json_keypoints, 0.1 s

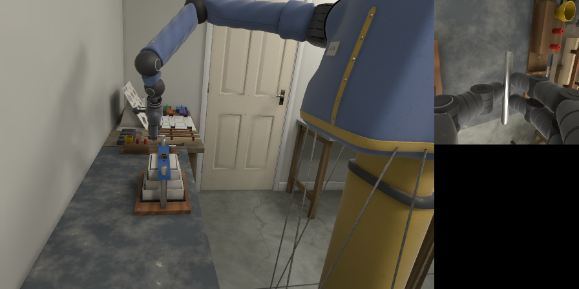R 671 -486 165, 0 -50 -87, -2 -87 50, 5, tips 0 -14 176, 15 13 178, -15 13 178. Camera 671 725 551, -22 -92 -33, -97 20 9
{"arm": {"points": [671.2, -426.1, 268.9, 670.9, -474.8, 158.5, 670.4, -496.2, 170.7], "thumb": [0.0, -14.0, 176.0], "index": [15.2, 13.3, 177.6], "middle": [-15.2, 13.1, 177.6]}}

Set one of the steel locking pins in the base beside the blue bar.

{"arm": {"points": [690.9, -371.9, 281.2, 690.4, -422.6, 172.0, 690.1, -439.9, 181.9], "thumb": [0.0, -0.2, 169.8], "index": [15.2, 3.5, 173.2], "middle": [-15.2, 2.7, 173.3]}}
